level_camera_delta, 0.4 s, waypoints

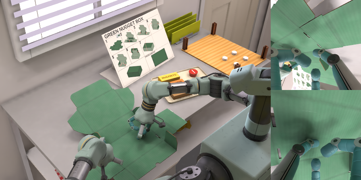R 16 1148 1092, -25 94 -22, -89 -32 -33, 10, tips 0 0 146, 17 10 109, -16 9 108. L -108 1084 915, 14 83 54, -76 44 -48, 9, tips 0 0 147, 16 -10 109, -16 -10 108. Base. Camera 1164, 0 63 78, 100 0 0

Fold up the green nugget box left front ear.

R503508500500500499512t500481508i500500500m499500501 L529567425490500491501i501501501m500500500 B500500500
